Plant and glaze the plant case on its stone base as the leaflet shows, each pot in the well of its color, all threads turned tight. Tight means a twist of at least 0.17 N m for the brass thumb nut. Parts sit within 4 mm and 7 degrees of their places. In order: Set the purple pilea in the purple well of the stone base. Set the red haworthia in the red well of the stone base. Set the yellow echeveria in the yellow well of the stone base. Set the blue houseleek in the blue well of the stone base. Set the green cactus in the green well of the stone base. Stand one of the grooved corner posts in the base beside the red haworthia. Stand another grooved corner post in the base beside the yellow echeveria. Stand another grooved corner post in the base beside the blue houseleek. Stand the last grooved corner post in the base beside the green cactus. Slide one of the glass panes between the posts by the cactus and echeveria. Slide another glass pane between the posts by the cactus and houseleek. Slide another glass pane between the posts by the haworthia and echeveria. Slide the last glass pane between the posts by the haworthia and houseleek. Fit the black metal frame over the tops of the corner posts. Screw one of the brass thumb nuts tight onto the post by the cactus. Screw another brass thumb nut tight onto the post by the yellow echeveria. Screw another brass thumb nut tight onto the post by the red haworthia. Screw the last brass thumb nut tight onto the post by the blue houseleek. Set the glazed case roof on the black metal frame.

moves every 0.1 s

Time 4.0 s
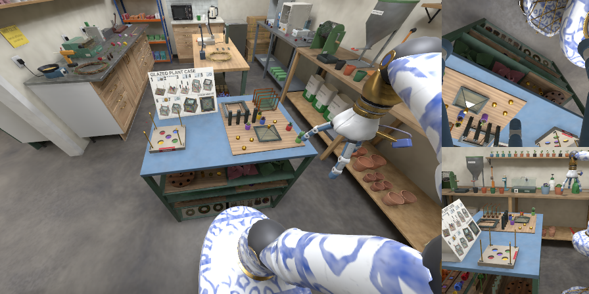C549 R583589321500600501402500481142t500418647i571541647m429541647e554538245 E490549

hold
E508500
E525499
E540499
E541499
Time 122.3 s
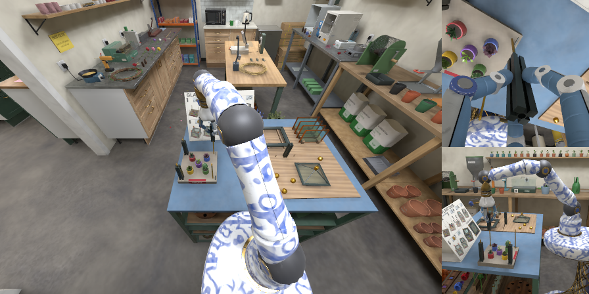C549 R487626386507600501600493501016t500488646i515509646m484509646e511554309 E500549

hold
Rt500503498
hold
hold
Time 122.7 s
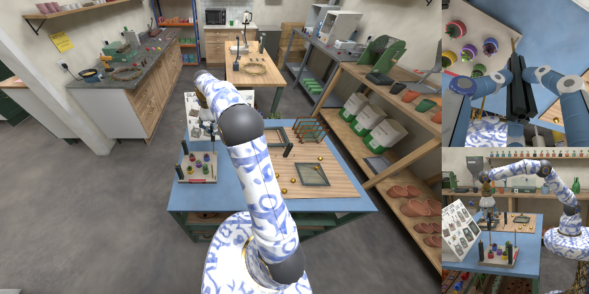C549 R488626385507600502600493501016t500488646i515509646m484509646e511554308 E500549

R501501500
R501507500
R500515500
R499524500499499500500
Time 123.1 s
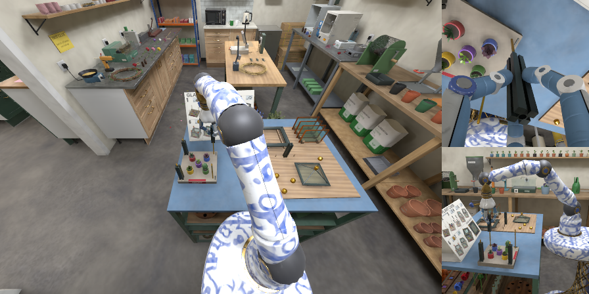C549 R488629386507600501600493501016t500488646i515509646m484509646e510554309 E500549

R499531500t500503499
R500534500499500501500
R500535499
R500533500
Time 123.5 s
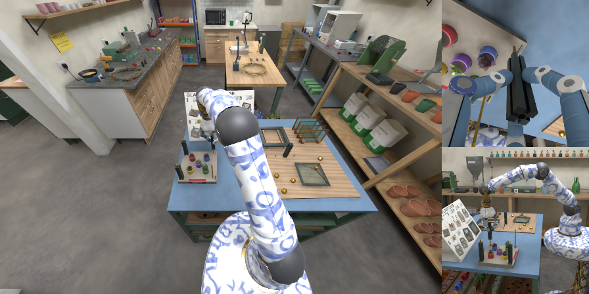C549 R487644385507600500600493502016t500488646i515509646m484509646e509557312 E500549

R500531500
R500523500
R500515500
R500507500
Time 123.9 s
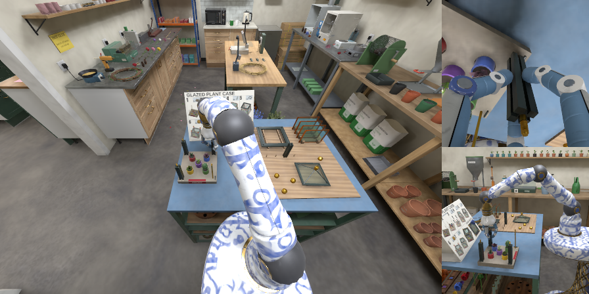C549 R488654386507600500600493502016t500488646i515509646m484509646e507560314 E500549

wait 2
Rt500501500i492498497m508498497
Rt500499500i499500500m501500500
R500499500i501500500m499501500
R500497500t500498500i501501500m499501500
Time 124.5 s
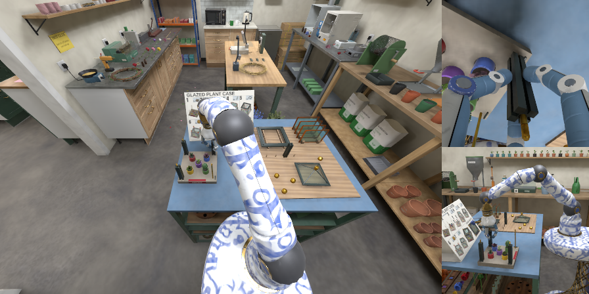C549 R487654386507600500600493502019t500487646i517510647m483510647e507560314 E500549

R500489500t500498500i501501500m498501500
R500479500t500497500i502502500m498501500
R500467500t500489500i507504499m492505499
R502459500t500485501i510506500m489506500
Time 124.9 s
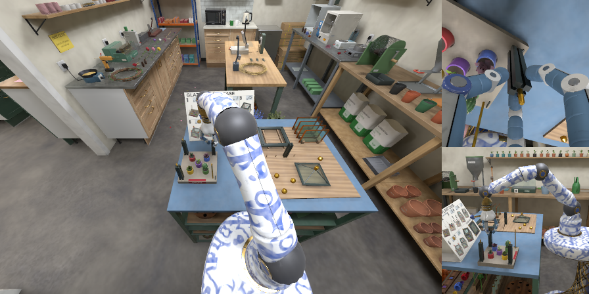C549 R487646386506600500600494502026t500483646i519511647m480512646e508558312 E500549

R510461500500502500500t500487501i508504500m492505500
R521470499500503500500t500492500m497502500
R535479499500504501500
R547487499501506501500
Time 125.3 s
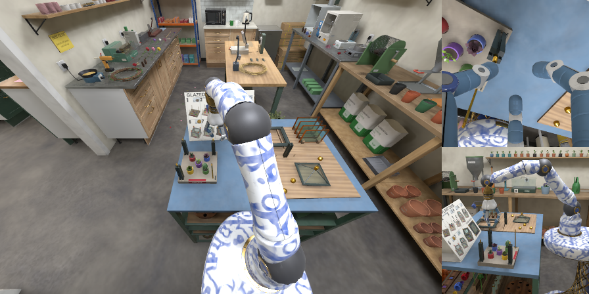C549 R499632386505600501600495497046t500469646i527515647m473516646e514552308 E500549

R553494499501507501500
R555499499501507500500
R555502499501507500500
R555503498501508501500
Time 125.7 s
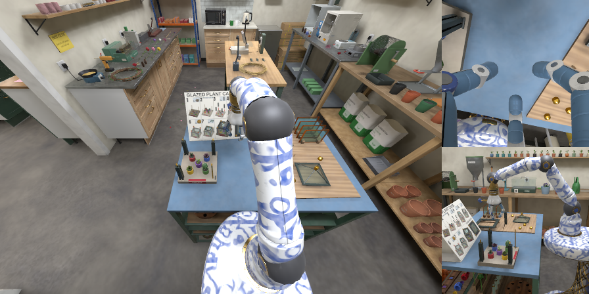C549 R523632385504600502599496486046t500469646i527515647m473516646e523548306 E500549

R555503498501508501500
R555503499501508501500
R555504499501508501500
R555504499501509501500
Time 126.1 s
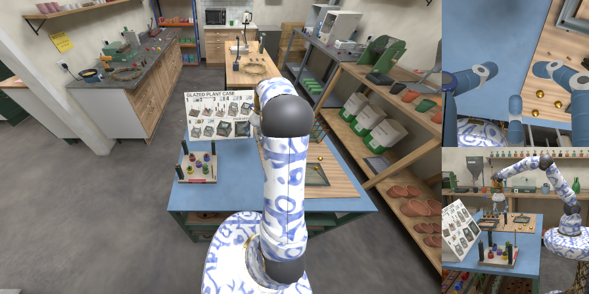C549 R543633385503600503597498475046t500469646i527515647m473516646e531546306 E500549

R555503499501509501500
R554503499501508501500
R555503499501507501500
R555503499501507501500
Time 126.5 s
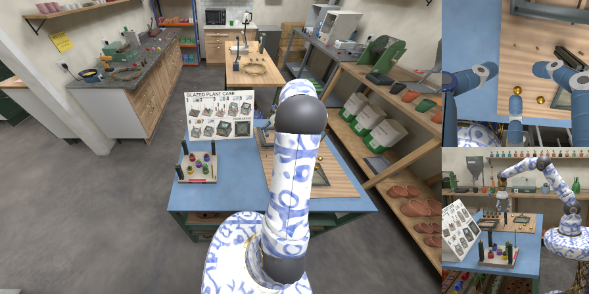C549 R570634385501600504593501462046t500469646i527515647m473516646e540548309 E500549

R554503499501507501500
R553503499501506500500
R546506499500505500500
R536508499500504500500
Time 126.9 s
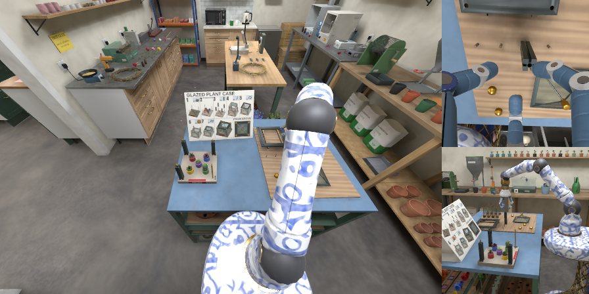C549 R589636385500600504589502455046t500469646i527515647m473516646e549553314 E500549

R522511500
R509512500501501500500
R502508500
hold
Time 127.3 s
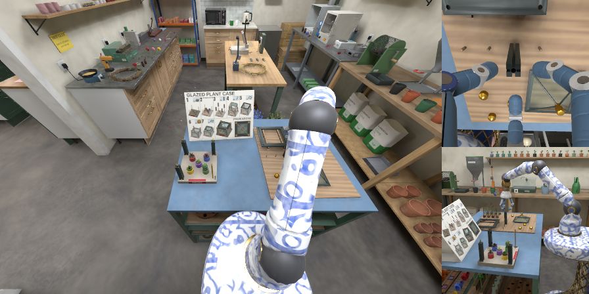C549 R596640385500600505588503453046t500469646i527515647m473516646e552556316 E500549

hold
hold
R500506499t500501500i498499499m501499500
R500514499t500504499i493496498m505497499
R500521500t500501500i498499500m501499500
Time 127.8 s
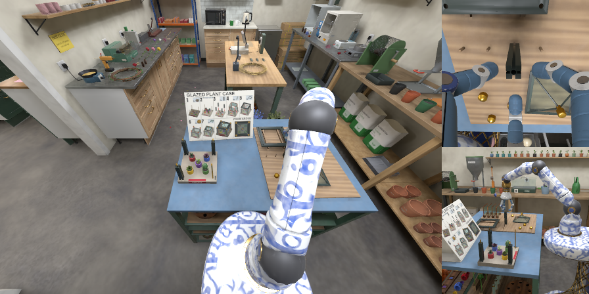C549 R596642385500600505588502453045t500469646i526515646m474515646e552556317 E500549

R500525500t500504499i495497499m505497499
R500526500t500500501i502501501m499500501
R500524500
R500520500m498501501
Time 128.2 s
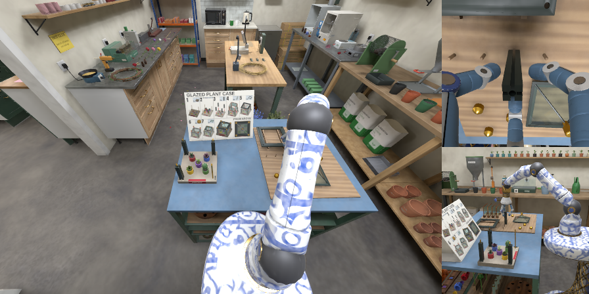C549 R596654385500600505588502453040t500472646i523513646m476514646e553559320 E500549

R500513500
R500506500
hold
hold
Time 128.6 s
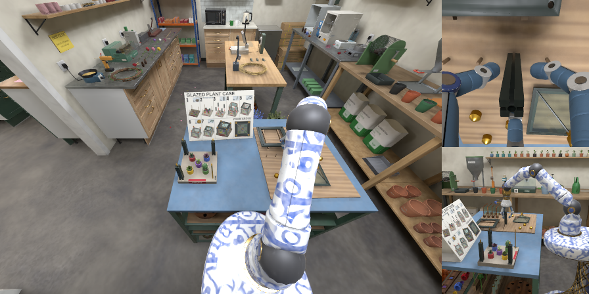C549 R596658385500600505588502453041t500471647i524514646m475514647e554560321 E500549

hold
Rt500505500i496498500m505498500
hold
Rt500506500i496498500m505497500
Rt500505500i496497500m505497500
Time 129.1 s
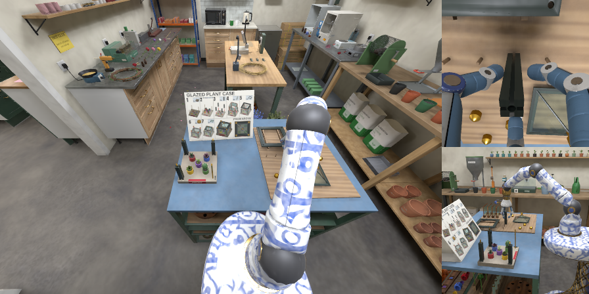C549 R596658385500600505588502453032t500476647i521512647m479512647e554560321 E500549

Rt500505500i496497500m504497500
Rt500506500i496497500m505497500
Rt500500499i496498500m505497500
Ri495498500m505497500
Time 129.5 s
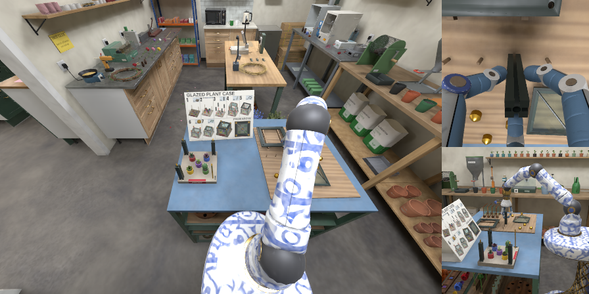C549 R596658385500600505588502453022t500480647i517510647m485509647e554560321 E500549

Ri500500499m505497500
Ri501500500m505497500
Rt500502500i497498499m502499499
Rt500505498i492495497m506497496
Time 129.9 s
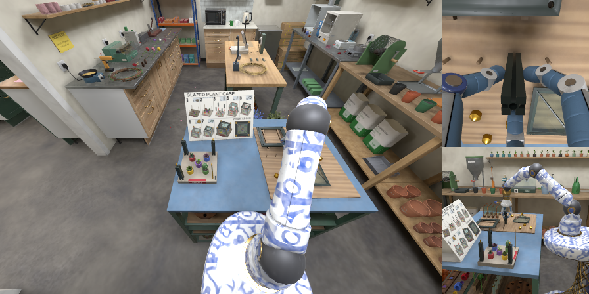C549 R596658385500600505588502453019t500479646i516509647m489507647e554560321 E500549

R500496500m504497496
R500490500m505497496
R499480499500497500500t500505498i493496497m506497497
R497468499500492500500t500506498i492495496m507496497
